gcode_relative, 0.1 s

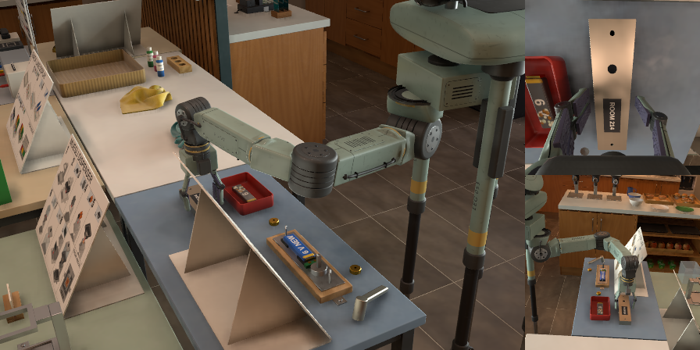R 738 -153 838, 0 0 -100, 99 16 0, 73. Base. Camera 951 1171 1621, -24 -85 -47, -95 29 -4

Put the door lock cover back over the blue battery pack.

G91 G1 X0.1 Y0.1 Z-3.8
